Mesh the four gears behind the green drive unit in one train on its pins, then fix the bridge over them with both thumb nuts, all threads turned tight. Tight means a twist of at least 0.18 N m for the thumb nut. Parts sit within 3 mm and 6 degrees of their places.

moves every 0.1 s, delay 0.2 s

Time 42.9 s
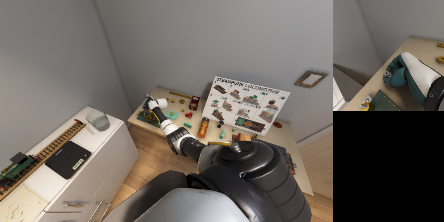C547 R460663418429571506509500600008t515531624i515563625m507544574r490540566l479539559e517615314 E466548

Rt500499500i500499500
Rt500504499i500496499m500500499r500500499l500500499
Rt501509497i501492497m500500497r500500497l500500497
Ri502491497l501500497
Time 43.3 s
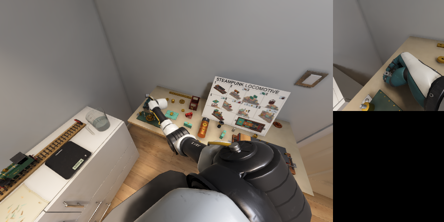C547 R460663418429571506509500600006t515532624i516560626m507544574r490540566l479539559e517615314 E466548

Rt501510497i501491497m500500497r500500497
Rt501509498m500500497r500500497l501501498
Rm500500497l500500498
Rm500500497r500500497l500500498
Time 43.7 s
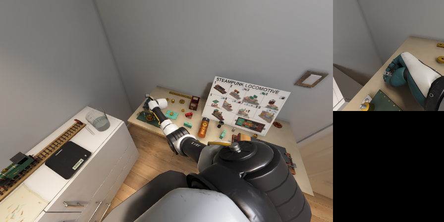C547 R460663418429571506509500600003t515534624i516559625m507544571r490540563l479539556e517615314 E466548

Rm500500497r500500497l500500498
hold
Rm500500497r500501497l500501498
hold
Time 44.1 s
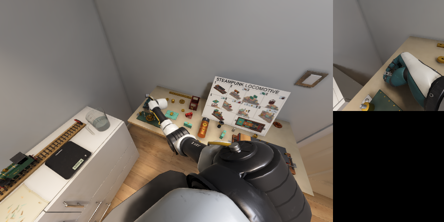C547 R460663418429571506509500600003t515534624i516559625m507544566r491540558l479540553e517615314 E466548

Rm500500497
Rr499501499l500501499
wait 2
R500494498m500501499r500501499l500501499
R500489498
R500481499
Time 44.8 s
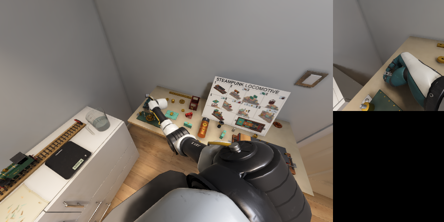C547 R460663418429571506509500600003t515534624i516559625m507544563r490542557l478541551e517615314 E466548

R500473499
R500463497
R501457492499499500500
R503460478499497500500
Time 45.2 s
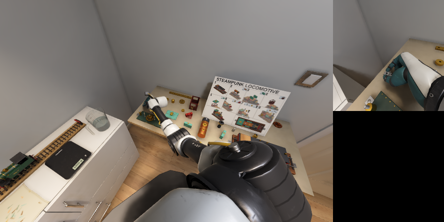C547 R460655418429571506509500600004t515534624i516559625m507545563r490542556l478542551e518616313 E466548

R505469464500494500500
R507484453500493500500
R507494450500492500500
R507505454499493500500
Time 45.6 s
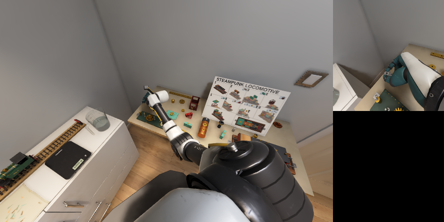C547 R462642408429571503504500600004t515534624i516559625m507545563r490542556l478542551e525623306 E466548

R505510463500494500500
R502514477500496500500
R500514490
R499510498
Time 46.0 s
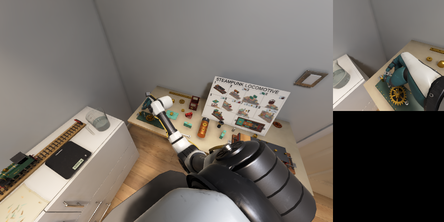C547 R464644392430571497496500600004t515534624i516559625m507545563r490542556l478542551e530628296 E466548

hold
hold
hold
hold
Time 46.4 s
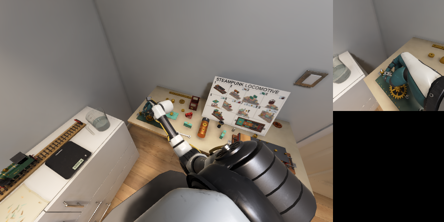C547 R464648391430571496495500600004t515534624i516559625m507545563r490542556l478542551e531629295 E466548

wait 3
R500499499500500501500
R500500498
R500502498500500501500
R499504498
R499505499
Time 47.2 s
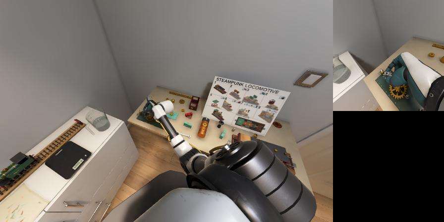C547 R464649391429570496495500600004t515534624i516559625m507545563r490542556l478542551e531629295 E466548

R499504499t502509497r500501500
R500504499
R500504498
R500505498
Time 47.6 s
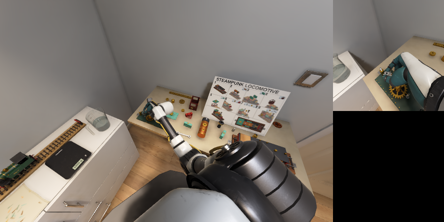C547 R464651391429570496495500600004t515534624i516559625m507545563r490543556l478542550e531629295 E466548

R500504499
R500504499
R500504499
R500505498
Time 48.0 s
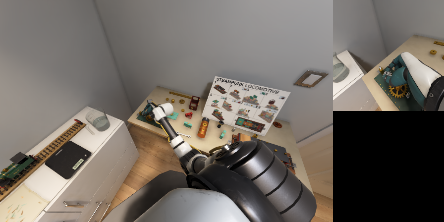C547 R464653391429570496495500600004t516534624i516559625m507545563r490543556l478542550e531629294 E466548

R500505498
R500504499
R500504499
R500504499
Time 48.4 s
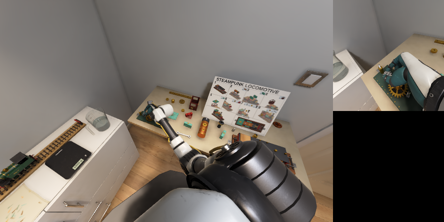C547 R464656391429570496495500600004t516534624i516559625m507545563r490543556l478542550e531629294 E466548

R500504498
R500504498
R500504499
R500504499
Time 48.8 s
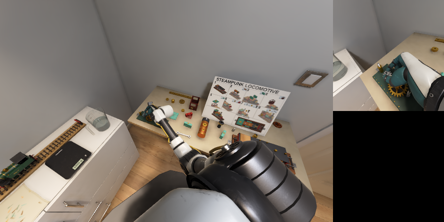C547 R464658391429570496495500600004t516534624i516560625m507545563r490543556l478542550e531629294 E466548

R500503499
hold
hold
hold
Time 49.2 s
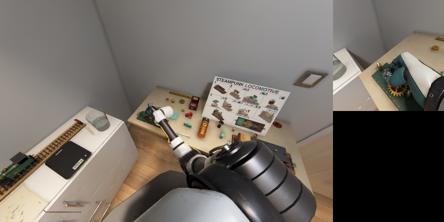C547 R464660391429570496495500600004t516534624i516559625m507545563r490543556l478542550e531629294 E466548

Rt500504499i500496499
Rt501500500i500499500
Rt500498500i500502500
Rt500496500i500504500
hold
Rm500500501r500499501l500500501
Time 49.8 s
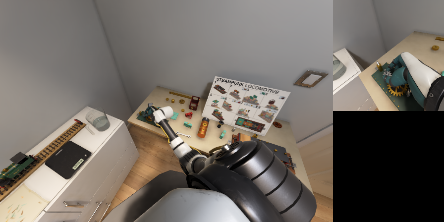C547 R464660391429570496495500600006t516532624i516561625m507545563r490543556l478542550e531629294 E466548

Rt500498500i500502500m500498504r500498504l500498504
Rt499499500m500497506r500499503l501498506
R499493499t499499500m500499505r500498506l500499503
R499483499r500499504l501498503
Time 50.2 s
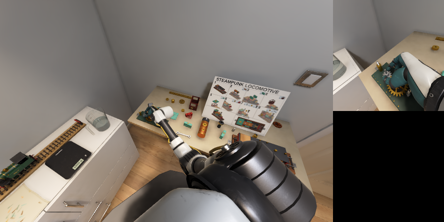C547 R464660391429570496495500600010t516529624i516565625m507544565r490542558l478541553e531629294 E466548

R502472497500501500500m499500502r500500504l501498503
R508463494500502500500t500499500i499500500m499500502r500500503l501499504
R516461489500504500500m500500502l500500502
R524460485500506500500m500500502r500500502
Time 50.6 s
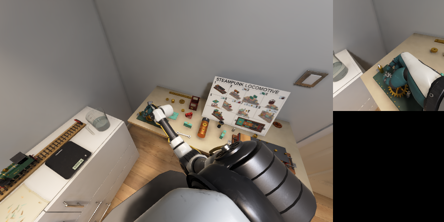C547 R465653391429570497496500600011t515529624i516565625m506543569r490541563l479538558e532629293 E466548

R529464481500507500500m500500502r500500501l500500501
R530466481500507500500m500500502
R527471482500507500500m500500502
R522476485500506500500m500500502
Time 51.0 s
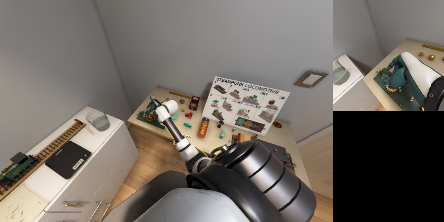C547 R474639386429570503504500600011t515528624i515566625m506543572r490541566l479539559e542631289 E466548

R514484490
R506492495500501499500m500501501
hold
R499499500500500500500
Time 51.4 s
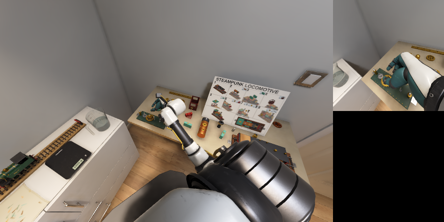C547 R482631381429570508511500599011t515528624i515566625m506543573r490541566l479539560e549631288 E466548

hold
hold
R499498499
hold
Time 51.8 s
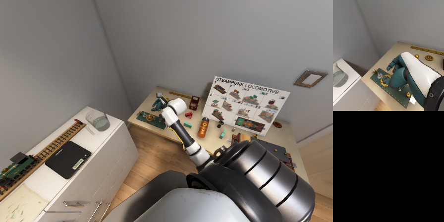C547 R482631381429570508511500599012t515528624i515566625m507544574r490541566l479539560e549631287 E466548

B500499499
B498496495
B496491490
B494486485
B492482479
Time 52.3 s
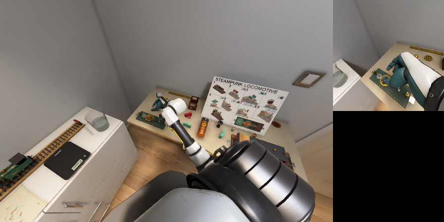C547 R483631381429570508511500599012t515528624i515566625m507544574r490541566l479539560e551630288 E466548

B489477474
B487473469
B486470466
B485467462
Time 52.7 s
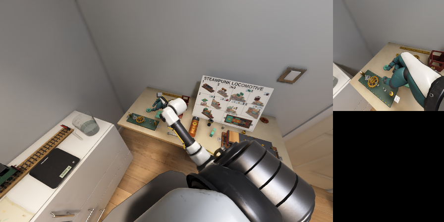C547 R483631381429570508511500599012t515528624i515566625m507544574r490541566l479539560e551630288 E466548

B483464459
B482462456
B481460453
B480459452
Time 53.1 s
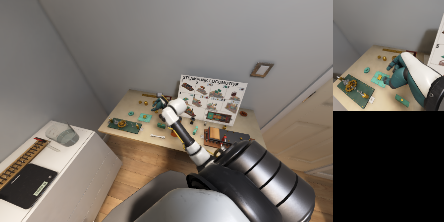C547 R483631381429570508511500599012t515528624i515566625m507544574r490541566l479539560e547630288 E466548

B479458451
B479457450
B479457450
B480457451
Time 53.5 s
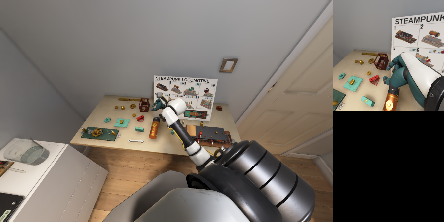C547 R482631381429570508511500599012t515528624i515566625m507544574r490541566l479539560e549631287 E466548

B480458452
B481461454
B482463457
B484466460
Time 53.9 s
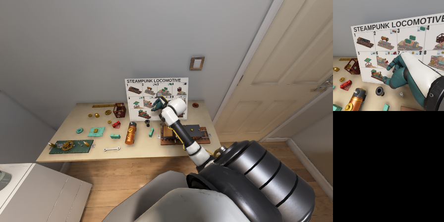C547 R482631381429570508511500599012t515528624i515566625m507544574r490541566l479539560e549631287 E466548

B485468463
B487472467
B489476472
B491479477
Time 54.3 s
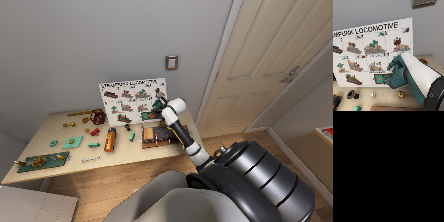C547 R482630381429570508511500599012t515528624i515566625m507544574r490541566l479539560e548631287 E466548

B493483482
B495488487
B497494492
hold
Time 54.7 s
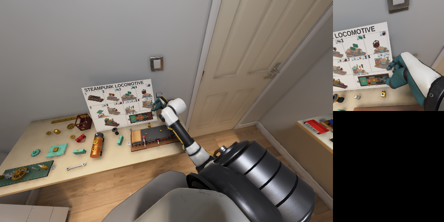C547 R482630381429570508511500599012t515528624i515566625m507544574r490541566l479539560e548631287 E466548

hold
hold
hold
hold
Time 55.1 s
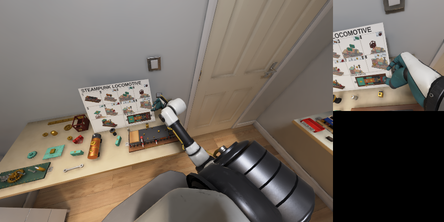C547 R482630381429570508511500599012t515528624i515566625m507544574r490541566l479539560e549631288 E466548

hold
hold
hold
R504497508500501500500t500497501i500503500
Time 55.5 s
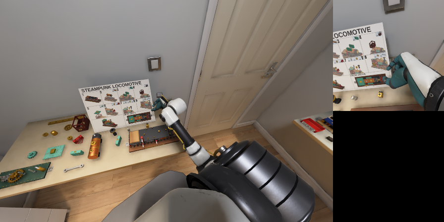C547 R482631381429570508511500599012t515528624i515566625m507544574r490541566l479539560e549631287 E466548

R511495519500503500500
R519493531500504500500t500497500
R524495537500505500500
R526500541500505499500
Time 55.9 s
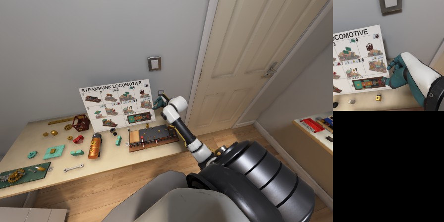C547 R486629388429570510514500599016t515525625i515568625m507544574r490541566l479539560e554628293 E466548

R526508542500506499500
R525517541501506500500
R523525537501506500500
R522531534501505500500
